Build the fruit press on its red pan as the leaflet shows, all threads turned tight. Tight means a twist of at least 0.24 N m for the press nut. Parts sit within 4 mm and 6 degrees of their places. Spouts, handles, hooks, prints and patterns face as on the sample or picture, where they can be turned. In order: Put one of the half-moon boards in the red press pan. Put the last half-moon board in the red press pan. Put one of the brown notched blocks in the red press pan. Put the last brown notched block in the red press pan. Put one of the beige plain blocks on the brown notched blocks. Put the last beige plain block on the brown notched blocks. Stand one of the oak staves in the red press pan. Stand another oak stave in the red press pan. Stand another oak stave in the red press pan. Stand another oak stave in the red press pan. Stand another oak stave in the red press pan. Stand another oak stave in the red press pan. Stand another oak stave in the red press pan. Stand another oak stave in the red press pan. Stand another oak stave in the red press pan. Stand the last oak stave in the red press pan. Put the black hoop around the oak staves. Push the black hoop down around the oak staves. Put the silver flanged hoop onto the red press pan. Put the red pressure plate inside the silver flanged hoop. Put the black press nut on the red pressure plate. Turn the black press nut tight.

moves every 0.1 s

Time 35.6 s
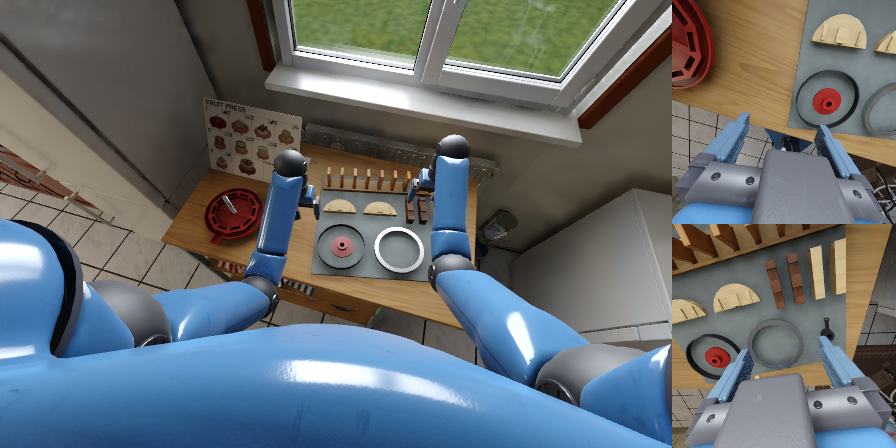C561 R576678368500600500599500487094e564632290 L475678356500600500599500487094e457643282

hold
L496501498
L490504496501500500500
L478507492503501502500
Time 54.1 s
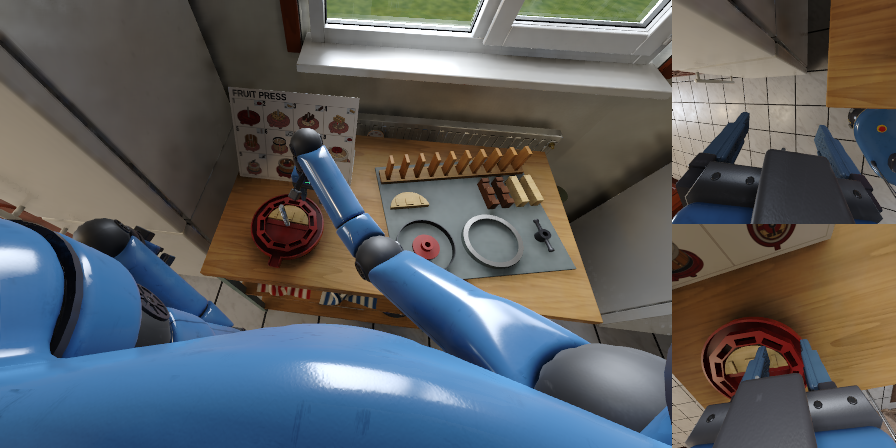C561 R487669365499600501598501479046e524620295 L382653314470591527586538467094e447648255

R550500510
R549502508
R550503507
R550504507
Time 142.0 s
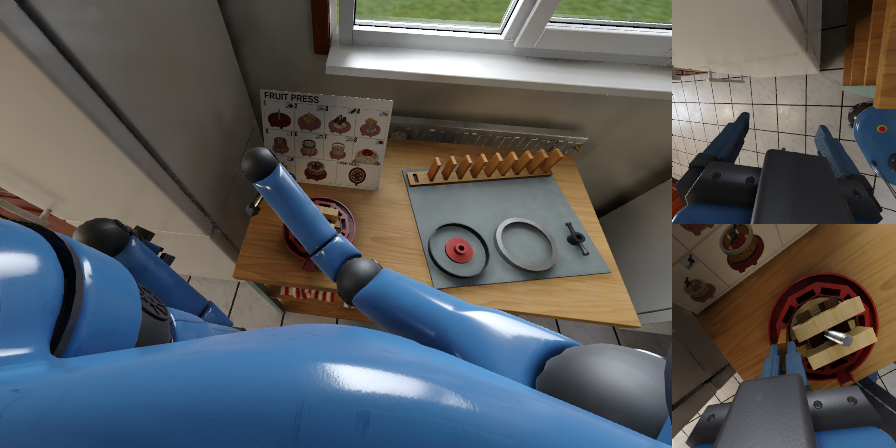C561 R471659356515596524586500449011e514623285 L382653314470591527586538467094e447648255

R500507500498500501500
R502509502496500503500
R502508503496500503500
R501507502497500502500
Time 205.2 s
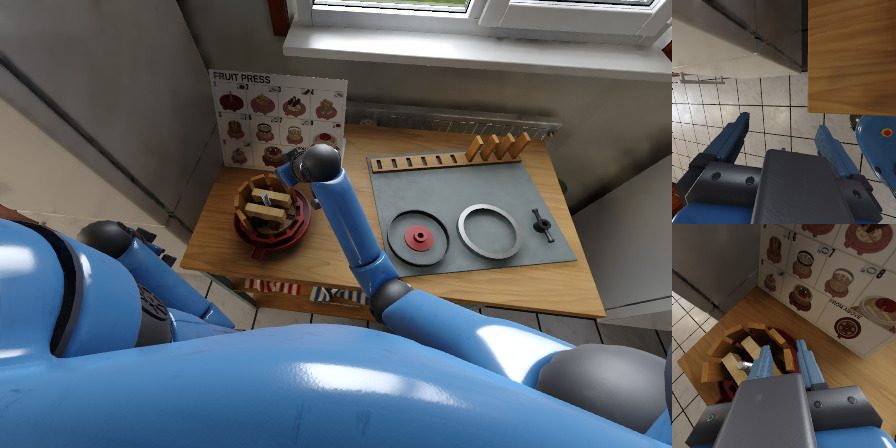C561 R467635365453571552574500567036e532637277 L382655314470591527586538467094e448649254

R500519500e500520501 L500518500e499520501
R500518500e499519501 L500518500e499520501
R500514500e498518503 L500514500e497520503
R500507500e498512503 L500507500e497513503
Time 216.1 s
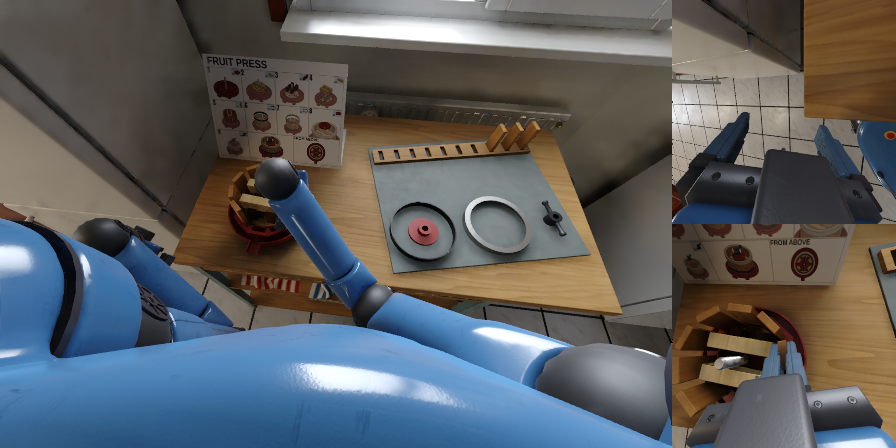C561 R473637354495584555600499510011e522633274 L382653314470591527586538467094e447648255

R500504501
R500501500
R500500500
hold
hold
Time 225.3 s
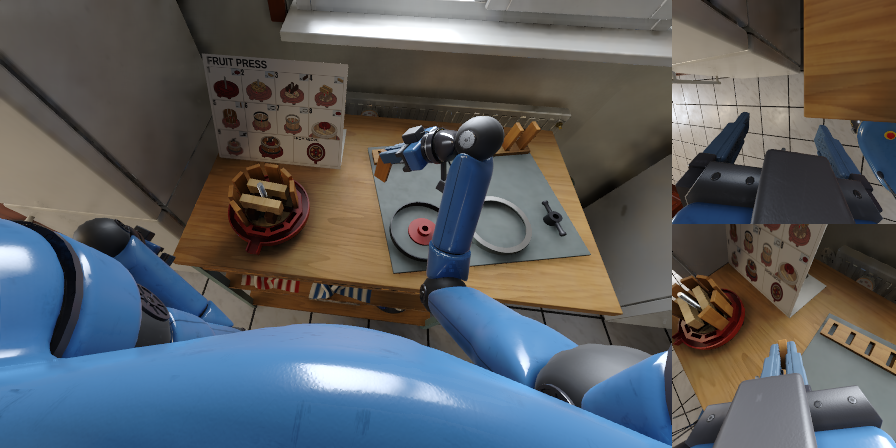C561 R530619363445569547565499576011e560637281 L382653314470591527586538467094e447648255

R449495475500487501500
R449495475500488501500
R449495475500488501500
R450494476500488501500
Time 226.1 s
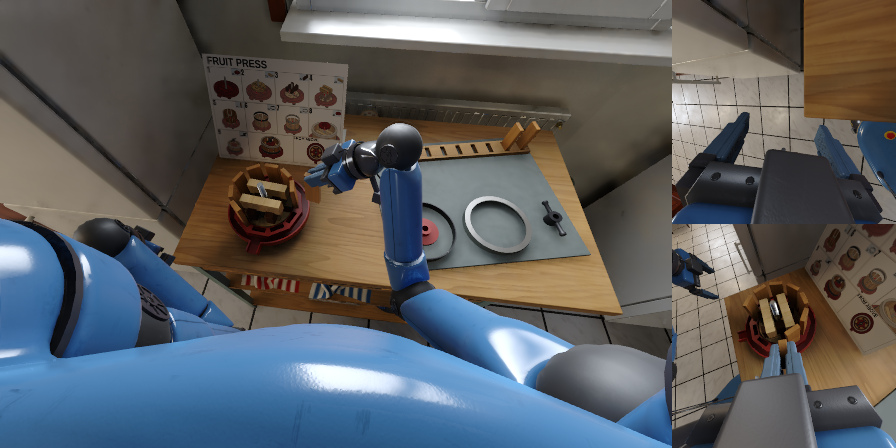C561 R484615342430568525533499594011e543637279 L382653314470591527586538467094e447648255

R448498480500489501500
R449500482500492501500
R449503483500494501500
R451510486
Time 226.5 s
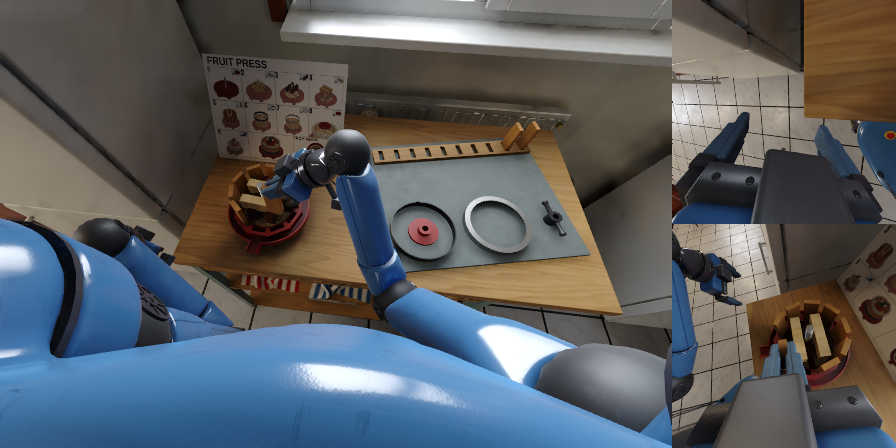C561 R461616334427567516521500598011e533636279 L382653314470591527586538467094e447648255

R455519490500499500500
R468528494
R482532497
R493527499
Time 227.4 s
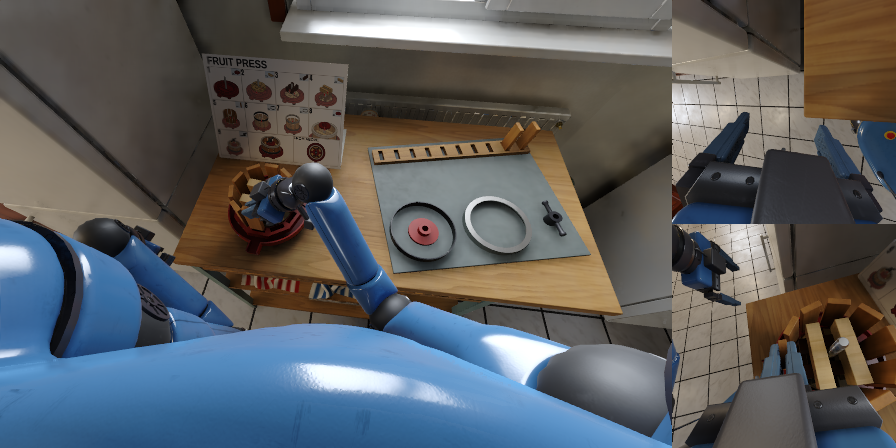C561 R449632332427567516521500598011e532639271 L382653314470591527586538467094e447648255

hold
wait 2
R501502499500500501500
R501505499
R502506499
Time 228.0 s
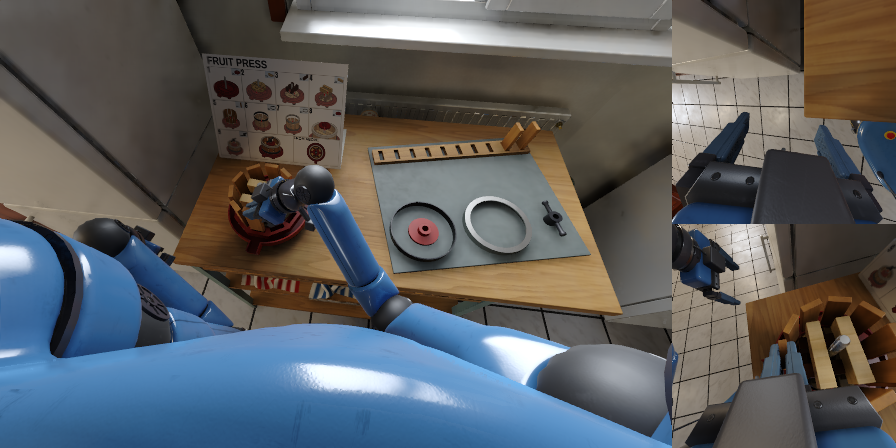C561 R449633331427566516521500598011e532639270 L382653314470591527586538467094e447648255

R502506499500500499500
R499507500500500497500
R496509501499500495500
R496508501499500496500
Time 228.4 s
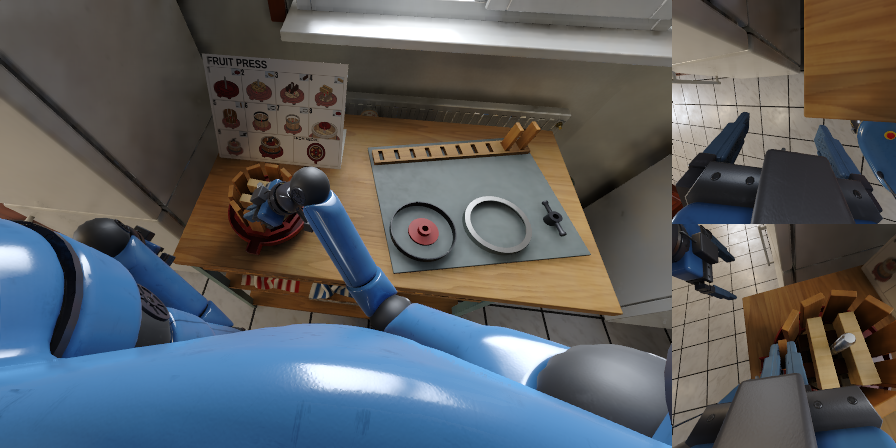C561 R448637332430570515521500598011e532639270 L382653314470591527586538467094e447648255

R498506500499500497500
R499504500
R500502500
hold
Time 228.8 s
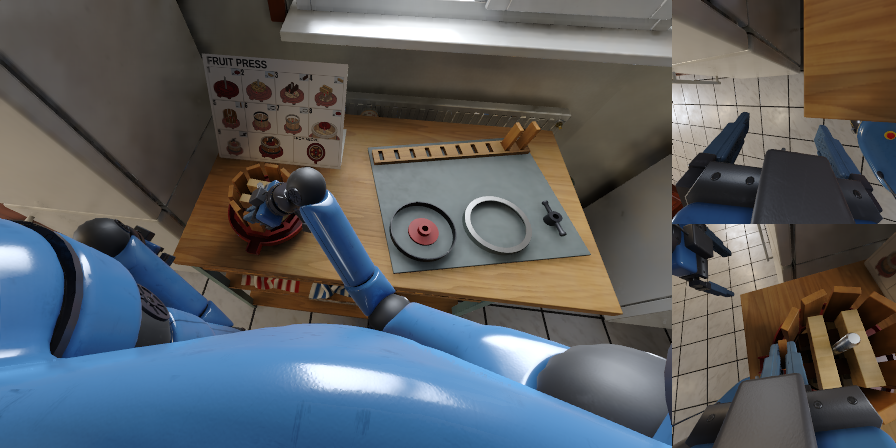C561 R448638332432571515521500598011e531639270 L382653314470591527586538467094e447648255

hold
R500500500500500500510
hold
hold
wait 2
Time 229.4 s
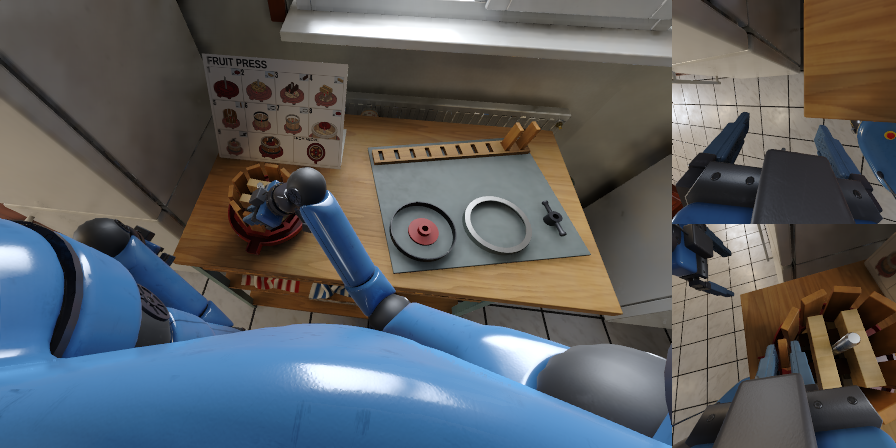C561 R448638332432571515521500598021e531639270 L382653314470591527586538467094e447648255

hold
R500499500500500500515
R500495500
R500490500
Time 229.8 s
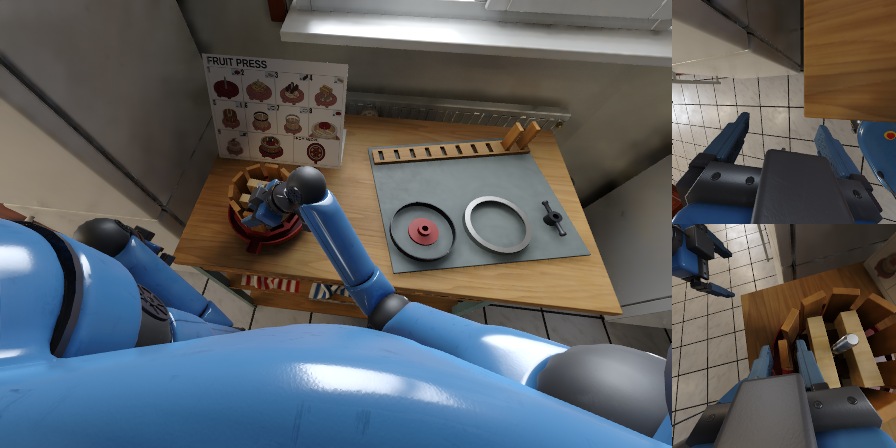C561 R448637332432571515521500598036e531638270 L382653314470591527586538467094e447648255

R500484499
R500481499
R500484500
R500489500
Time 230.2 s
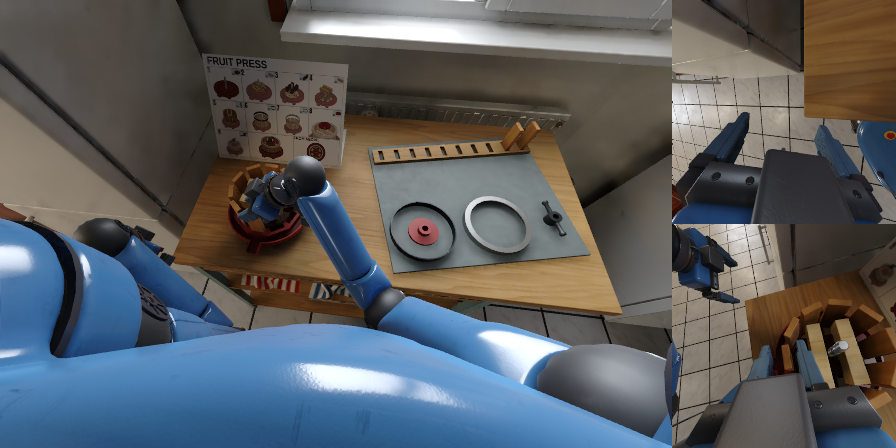C561 R448630332432571515521500598036e529637273 L382653314470591527586538467094e447648255

R500495500
hold
hold
B500499500
B500492500
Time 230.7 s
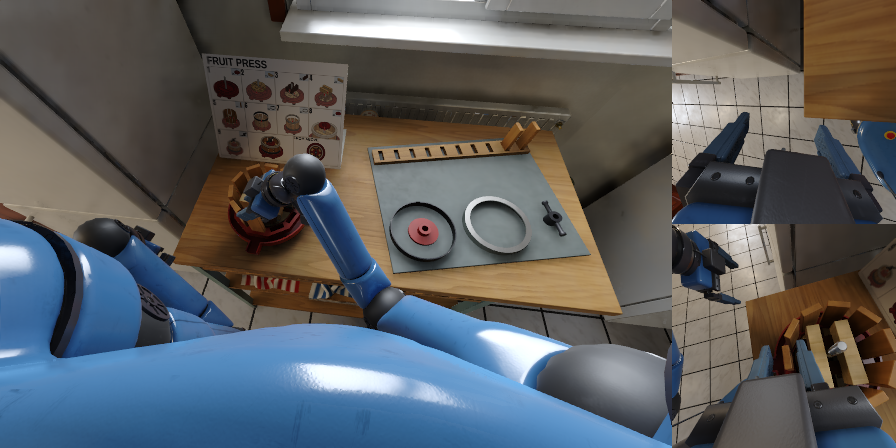C561 R448629331432571515521500598036e528636274 L382654314470592527587538467094e447648255

B500480500
B500466500
B500454500
B500446500
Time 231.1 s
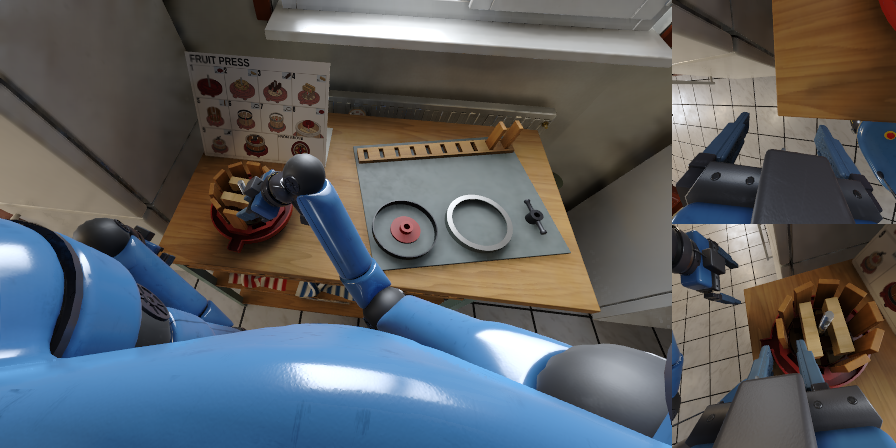C561 R448629331432572515521500598036e526636274 L382654314470592527587538467094e444648255

B500442500
B500442500
B500445500
B500452500
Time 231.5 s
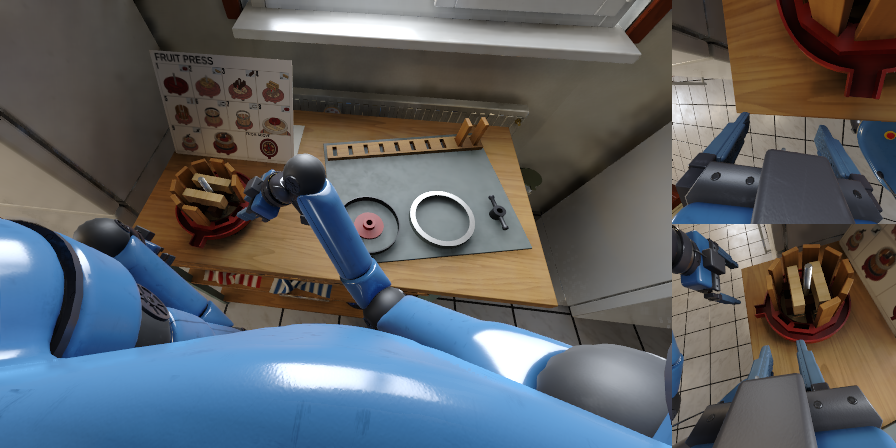C561 R448629332431571515521500598036e525636274 L382653314470591527586538467094e443648256

B500461501
B500473501
B500487500
hold
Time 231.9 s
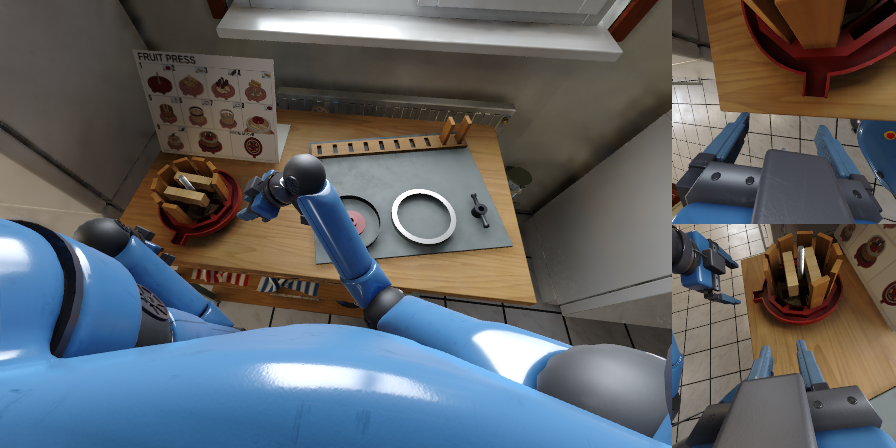C561 R447629332431571515521500598036e527636274 L382653314470591527586538467094e445648255

hold
hold
hold
hold
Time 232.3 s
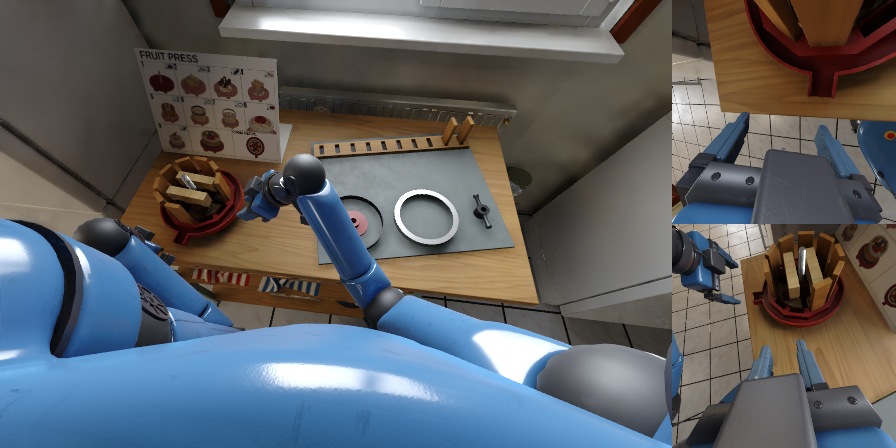C561 R448629331432571515521500598036e528636274 L382653314470591527587538467094e447648255

hold
hold
hold
hold
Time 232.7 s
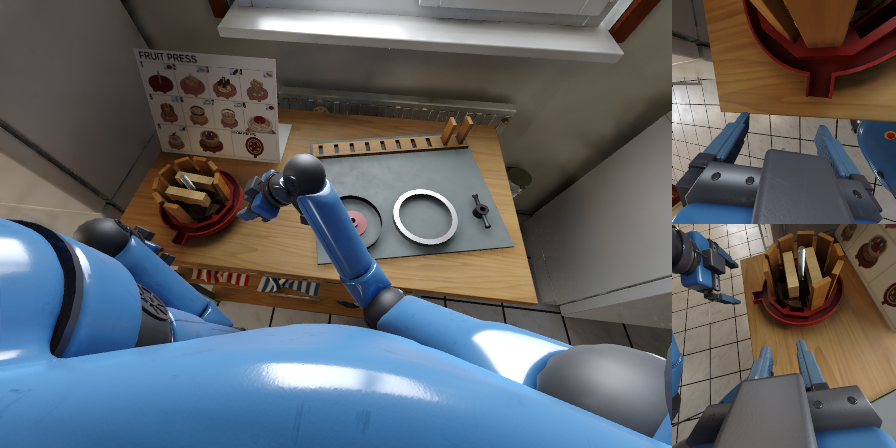C561 R448629332432571515521500598036e528636274 L382653314470591527587538467094e447648255

R501500500
R508500504
R516500509500501500500
R527500517500503500500
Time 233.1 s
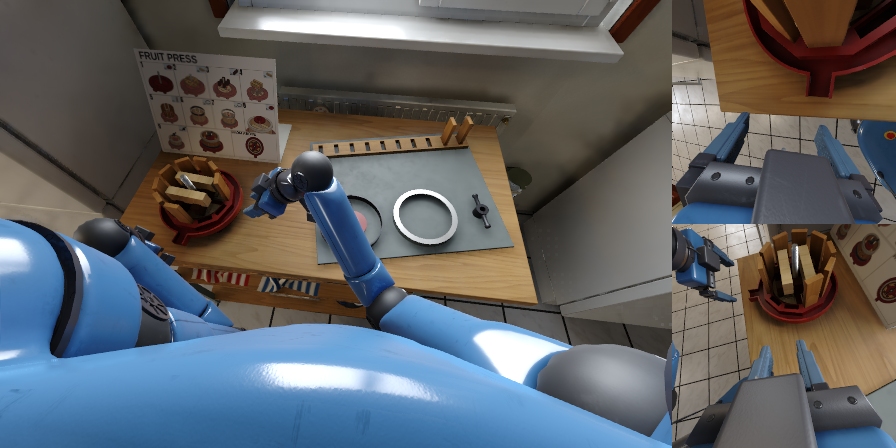C561 R453629334432571516522500597036e530637274 L382653314470591527586538467094e447648255

R537501524500506500500
R544501528500509500500
R546500529500511500500
R546500529500513500500
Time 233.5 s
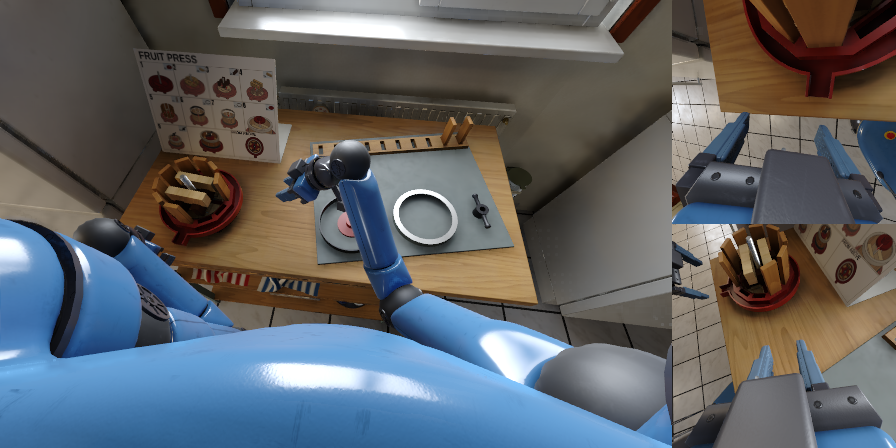C561 R472630347434571526536500593036e537638276 L382653314470591527586538467094e447648255

R545500529500514500500
R546501529500514499500
R546501529500514499500
R546501529500514500500
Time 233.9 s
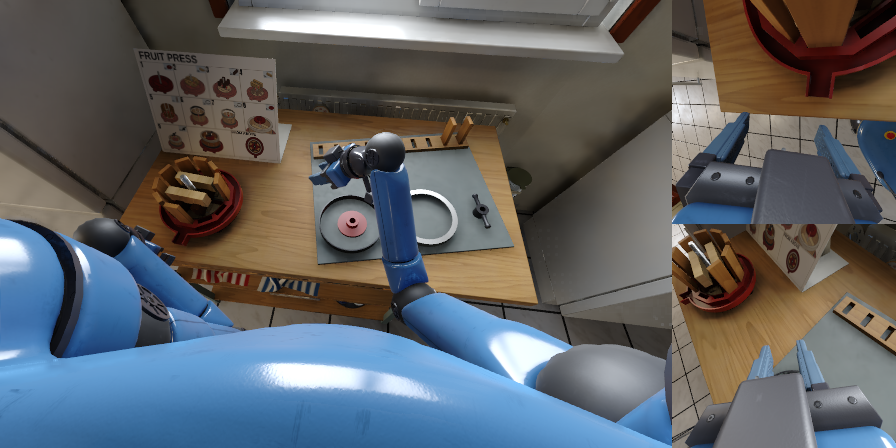C561 R493630360442571539555500583036e544639277 L382653314470591527586538467094e447648255

R547502529500513500500
R547502529500513500500
R546501529500514499500
R546502529500514499500
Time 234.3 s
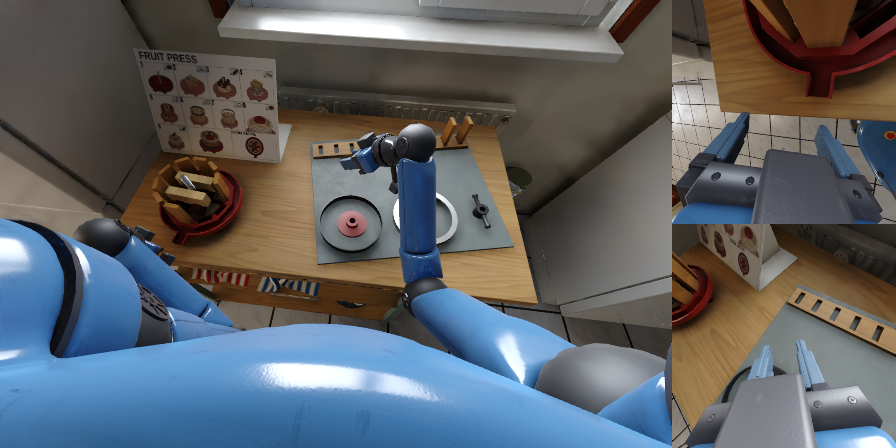C561 R514631373451572550571500570036e550638280 L382653314470591527586538467094e447648255

R547502529500514500500
R547502528500514500500
R547502528500514499500
R546502528501513499500
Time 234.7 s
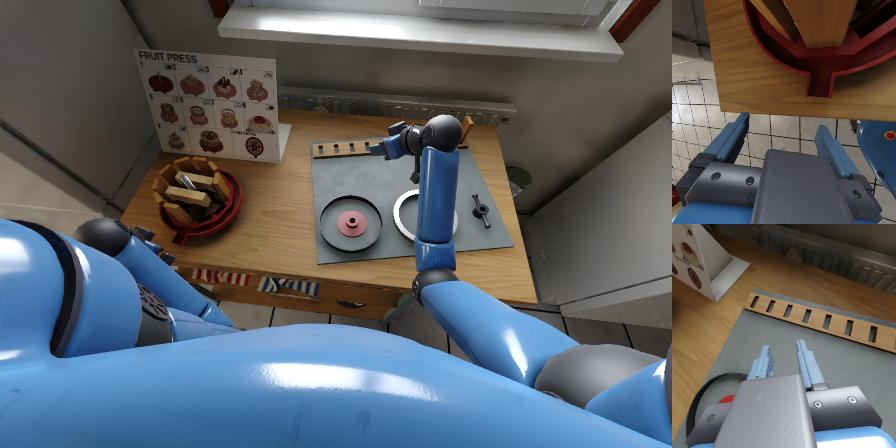C561 R535632385462572558584500554036e556636285 L382653314470591527586538467094e447648255

R547502528501513500500
R547502528500514500500
R547502528500514500500
R547502528500514500500
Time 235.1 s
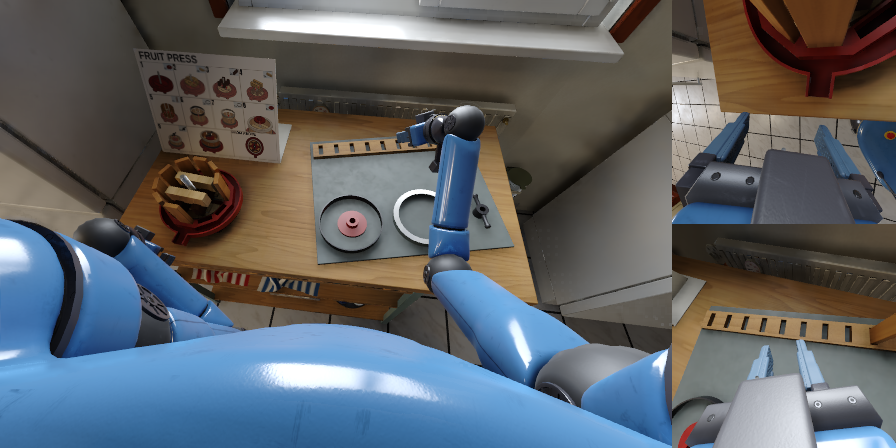C561 R556633398475572565593501536036e562632290 L382653314470591527586538467094e447648255

R547502527500514499500
R547501527500514499500
R547501527500513500500
R547502528500511500500
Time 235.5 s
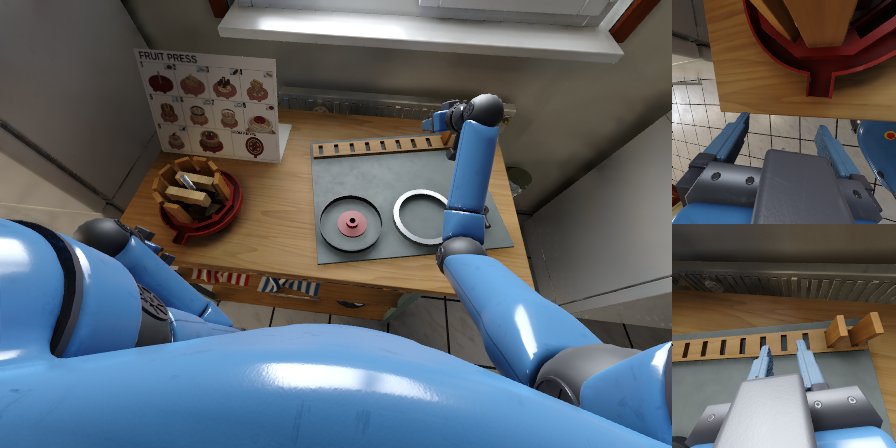C561 R577634410488572568599500516036e568626297 L382653314470591527586538467094e447648255

R546502527500509499500
R542502525501506499500
R536502522501503500500
R525502515
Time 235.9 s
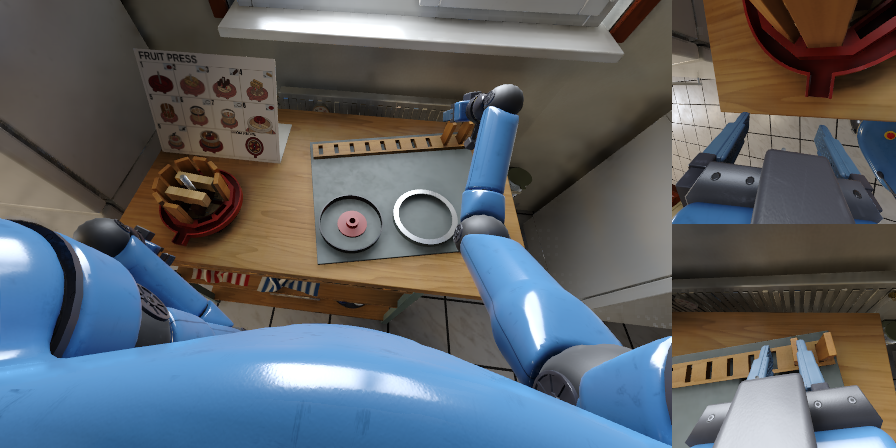C561 R593635419494572569600500509036e576616305 L382653314470591527586538467094e447648255

R515501509
R506500504
hold
hold
hold
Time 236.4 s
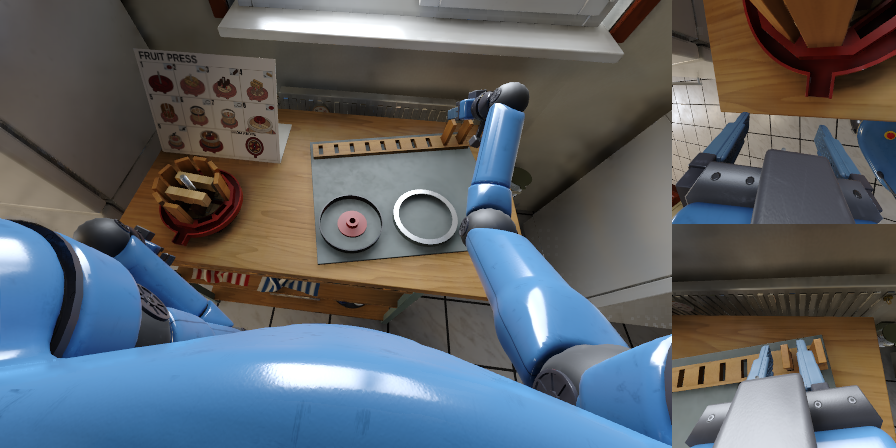C561 R597636422494572569600500509036e578613307 L382653314470591527586538467094e447648255

hold
R499504500
R499509500
R499514500
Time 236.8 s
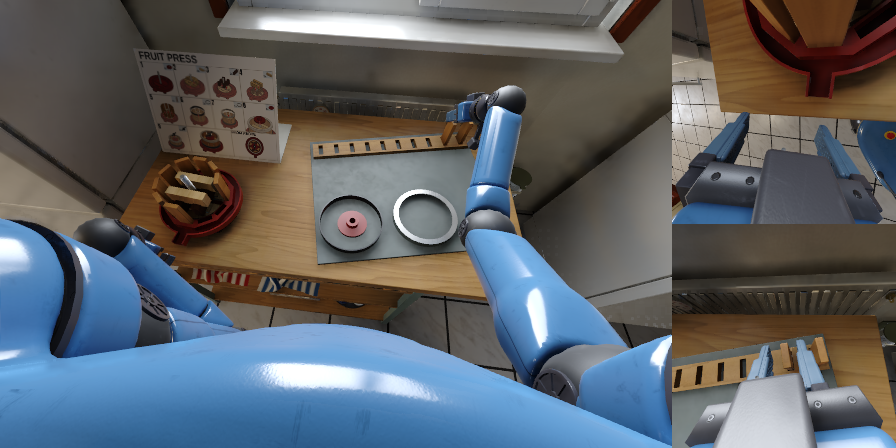C561 R597638422494572569600500509036e578614307 L382653314470591527586538467094e447648255

R499516501
R499514500
R500509500
R500504500
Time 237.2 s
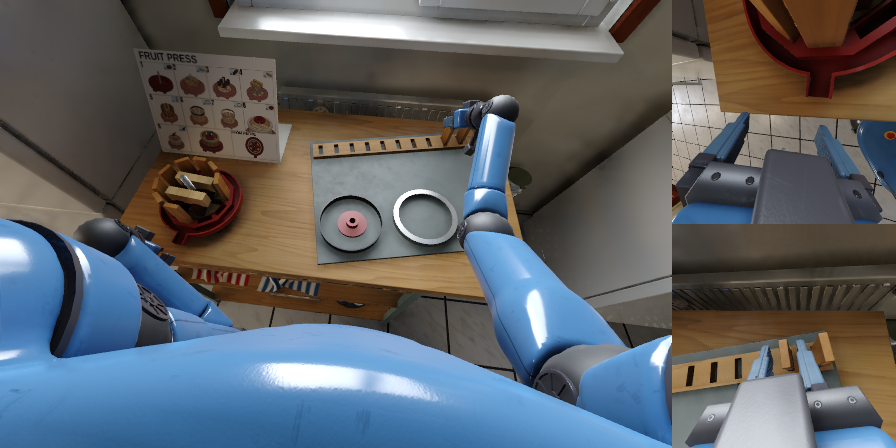C561 R597644422494572569600500509036e577615306 L382653314470591527586538467094e447648255

hold
hold
R500500499500500500464
hold
R500500500
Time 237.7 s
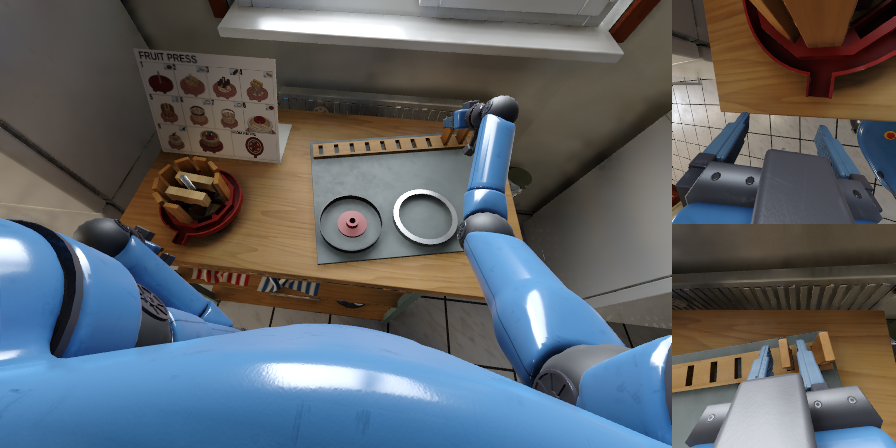C561 R597644422494572569600500509035e577615306 L382653314470591527586538467094e447648255

hold
hold
hold
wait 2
R500495500
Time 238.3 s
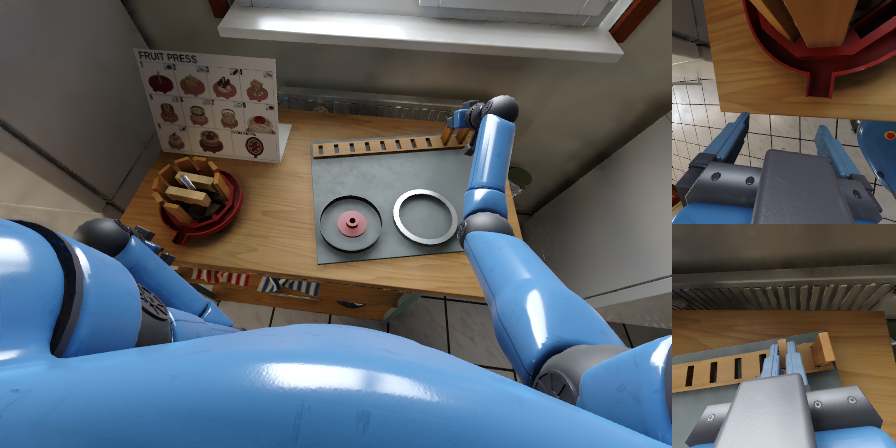C561 R597644422494572569600500509011e577615306 L382653314470591527586538467094e447648255

R500488500
R497480499
R491475496
R479473493500497500500
